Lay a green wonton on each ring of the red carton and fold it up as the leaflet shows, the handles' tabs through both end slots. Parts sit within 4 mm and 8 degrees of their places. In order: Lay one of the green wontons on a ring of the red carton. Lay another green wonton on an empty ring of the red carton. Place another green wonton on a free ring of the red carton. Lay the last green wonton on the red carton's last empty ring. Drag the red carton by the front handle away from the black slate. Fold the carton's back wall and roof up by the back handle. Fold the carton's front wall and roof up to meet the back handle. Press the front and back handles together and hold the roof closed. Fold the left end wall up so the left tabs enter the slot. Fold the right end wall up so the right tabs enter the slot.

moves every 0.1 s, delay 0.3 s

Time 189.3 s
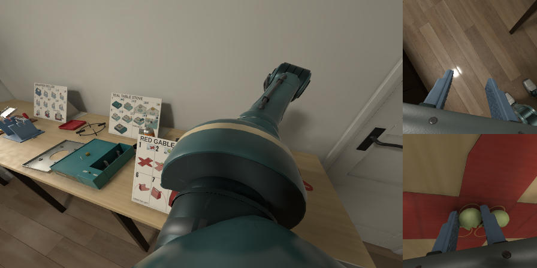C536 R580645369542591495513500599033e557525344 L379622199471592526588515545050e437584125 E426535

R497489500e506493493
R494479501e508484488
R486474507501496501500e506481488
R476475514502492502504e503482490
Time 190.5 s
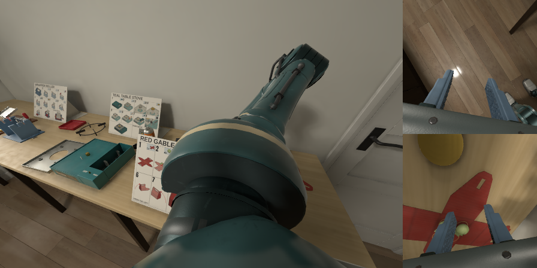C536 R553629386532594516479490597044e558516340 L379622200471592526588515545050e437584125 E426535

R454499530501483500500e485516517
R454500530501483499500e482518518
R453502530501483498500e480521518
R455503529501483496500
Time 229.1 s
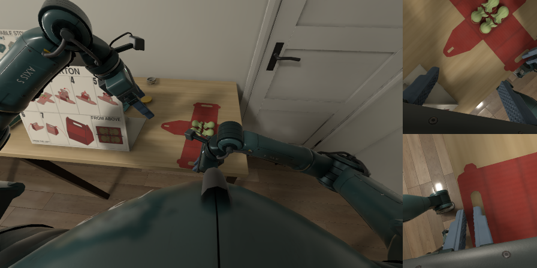C550 R495614302459591506516500599013e591584284 L462572334526595519540507409095e389554295 E505550

R513500471500497499500 L538534495498516496500
R512500472499497499500 L538534494498516495500
R510501476499498500500 L537533494499515495500
R506501485 L532529495499513496500
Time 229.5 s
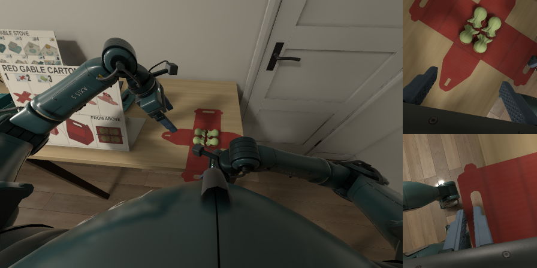C550 R501614289459591505511499599013e597584279 L480586332534594508517503401096e398563300 E505550

L525523496499510497500
R500500500 L513513497500506498500
hold
hold
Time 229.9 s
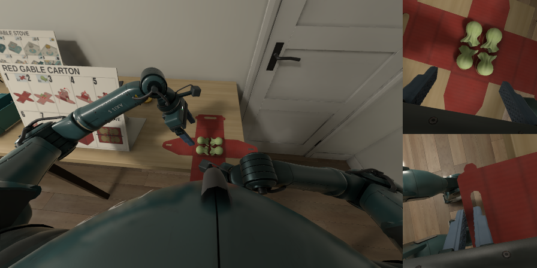C550 R505614280459591504509500600013e600585276 L495600330541591498495500400096e407571302 E505550

hold
hold
hold
L503510499
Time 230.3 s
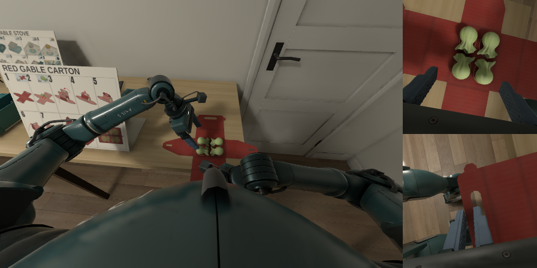C550 R505614280459591503509500600013e600585276 L497602329542591497492500400096e407572302 E505550

L505520497
L505522497499500500500
L504520498
L503517499
L503514500
L502508501
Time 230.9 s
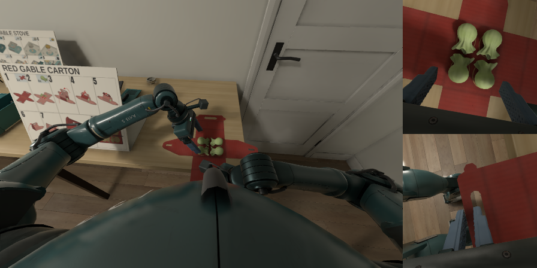C550 R505614280459591503509500600013e600585276 L499609328542591496492500400096e409575300 E505550

L501503502
L500500504
L500499504
hold
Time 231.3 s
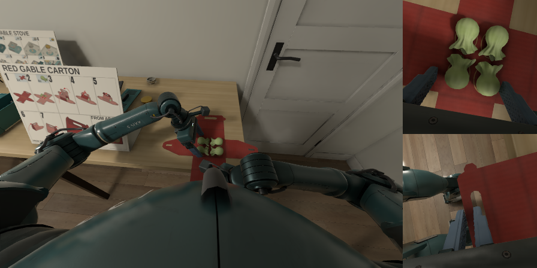C550 R505614280459591503509500600013e600585276 L500614328542591496492499400096e409577299 E505550

hold
hold
hold
L499500501
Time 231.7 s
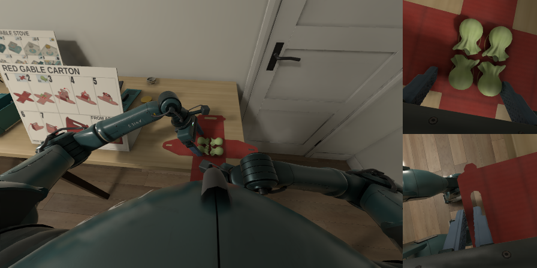C550 R505614280459591503509500600013e600585276 L500614329542591496492499400096e410577300 E505550

hold
L498500501
hold
hold
hold
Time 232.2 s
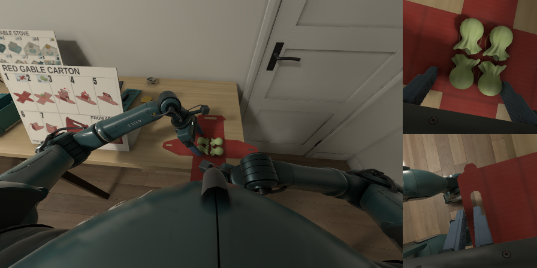C550 R505614280459591503509500600013e600585276 L499614330542591496492499400096e409577300 E505550

R500500500500500500510
R500500500500500500506
hold
hold
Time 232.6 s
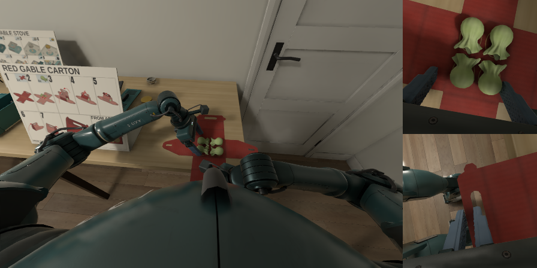C550 R505614280459591503509500600017e600585276 L499614330542591496492499400096e409576300 E505550

R501492500
R503477500
R506468505500499501508
R510468514500499502500
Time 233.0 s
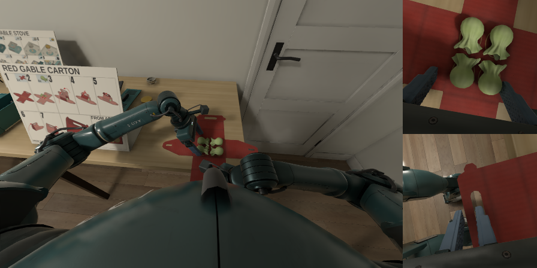C550 R505613281459591503509500600019e600584276 L499614330542591496492499400096e409577300 E505550

R514476525500500502519
R517488534500500503500
R519497539500500504518
R521501542501500505500
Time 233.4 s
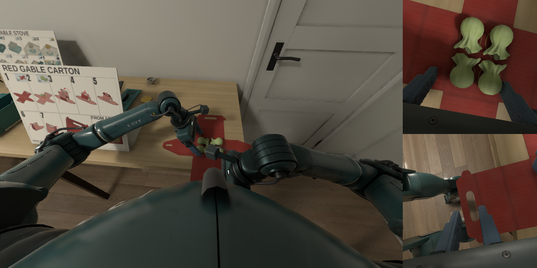C550 R509600287457590503508500600036e604577280 L499614330542591496492500400096e409577300 E505550

R523504542501499505509
R524506541501499505500
R525508540501500505500
R527510539501500505500
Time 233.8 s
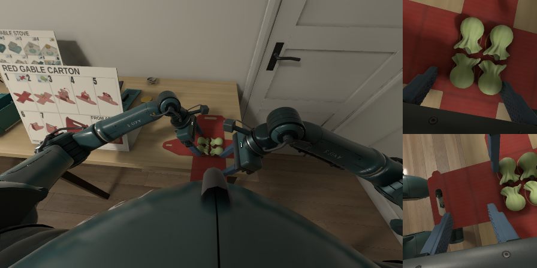C550 R518600304451587503507501600059e612572274 L499614330542591496492500400096e409576300 E505550

R525511535501500504500
R521510529501500504500
R514507519
R506503508
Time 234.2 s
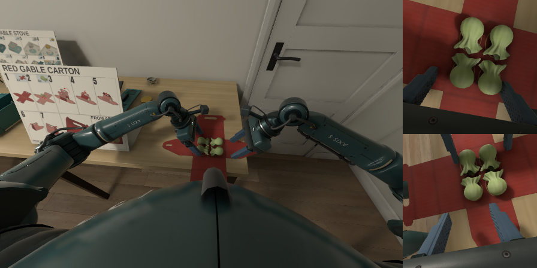C550 R529604321444583503507500600059e616571270 L499614330542591496492499400096e409576300 E505550

L500500499
R500500500500500500500 L500500497
R500500500 L499492496
L497477497
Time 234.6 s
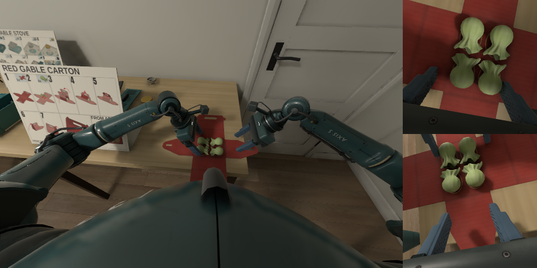C550 R533606326442582504506500600059e616571269 L499614329542591496492500400096e409577300 E505550

L498470503500500500488
L501475511
L505485517500500501479
L507492519
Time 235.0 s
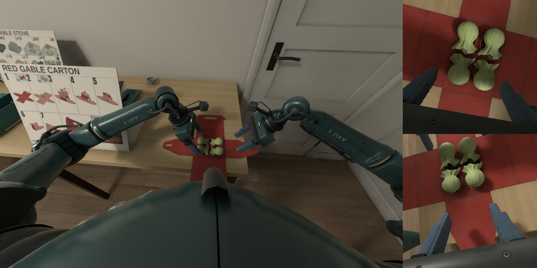C550 R533606326442582504506500600059e616571269 L499606329542591496492500400090e409573301 E505550

L508496520500500501479
L508497520
L509498521500500501479
L510498523
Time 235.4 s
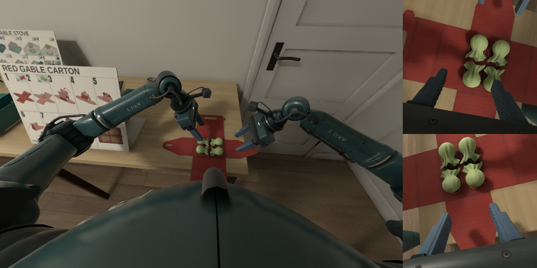C550 R533606326442582504506500600059e616571269 L501602337541591496492499400060e414570306 E505550

L512499528501500501479
L514501535501500502500
L516504540500500502491
L518506544500500502500
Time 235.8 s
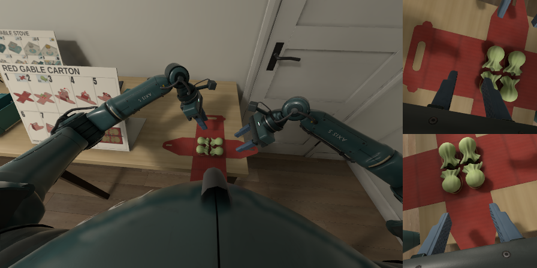C550 R533606326442582504506500600059e616571269 L506601348539592496492499400030e422567310 E505550

L518507543
L516507538501500501500
L510506526
L505503511
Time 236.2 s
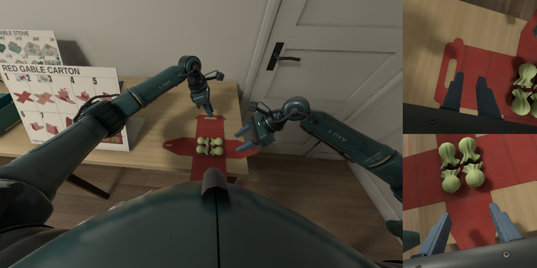C550 R533606326442582504506500600059e616571269 L513603366537593495491499400021e441560316 E505550

hold
hold
hold
R500512498 L500510501500499501500
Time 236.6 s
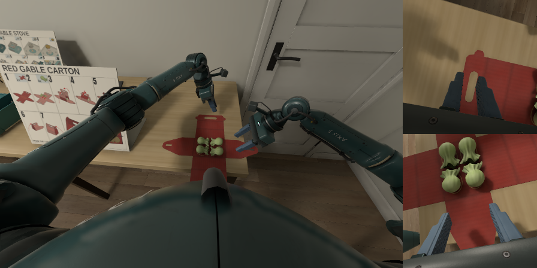C550 R533606326442582504506500600059e616571269 L516605373536593496491499400021e450557316 E505550

R500523497500499499500 L501519502
R500523498 L502521502501500500500
R500516500 L502519502501500500500
R500508500 L501515501
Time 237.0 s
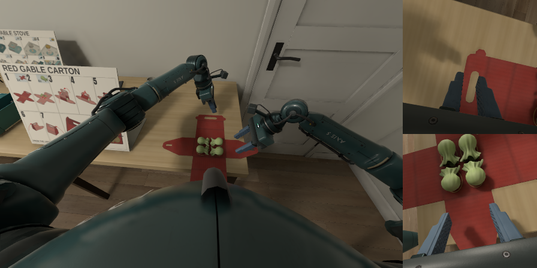C550 R533611325443582503506500600059e616573268 L516609373535593497492499400021e451558316 E505550

L500511501
L500507501
hold
hold
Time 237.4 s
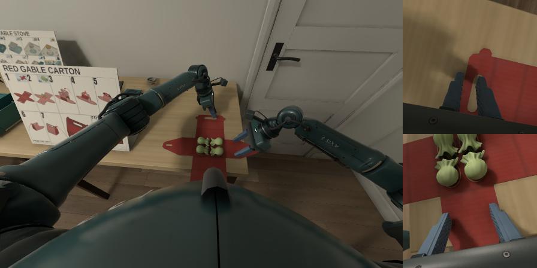C550 R533614326442582503505500600059e615574268 L517616374535593497492500400021e453561315 E505550

L500500501500500500496
hold
L500501501500500500496
hold
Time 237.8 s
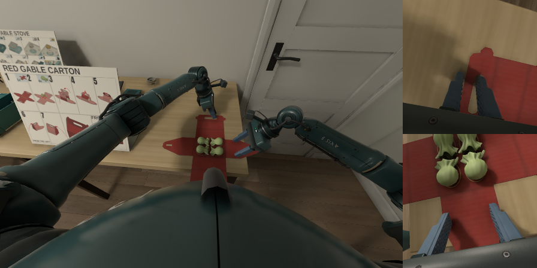C550 R533614326442582503505500600059e615574268 L517616374535593498492500400017e453561315 E505550

L500501501500500500496
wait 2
L500500501500500500506
L500496501504500500500
L500489501511500500500
L499484499516500499500
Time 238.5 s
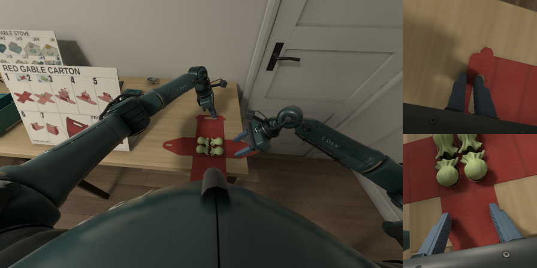C550 R533614326442582503505500600059e615574268 L517616374536593498492500400013e453561315 E505550

L499482498518500498500
L499482497518500498500
L499482496518500499500e474506495
R500507499 L499483495518500499500
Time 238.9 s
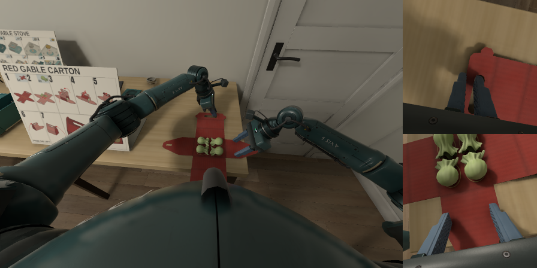C550 R533614326442582503505500600059e615574268 L517611373536592514492519402013e440564315 E505550

L499483494518500498500
L499483492518500498500
L499482491518500499500
L499482488518500499497
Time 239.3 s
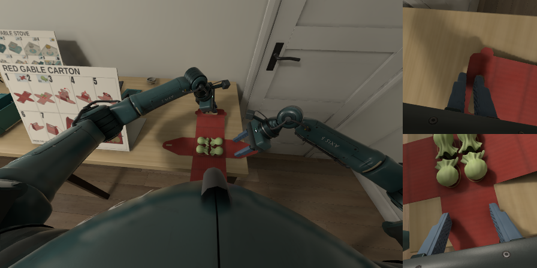C550 R533614326442581503505500600059e615574268 L517603371539583539493545411013e429566313 E505550

L499486489514500499500
L500494495
L501499500501500500497
hold
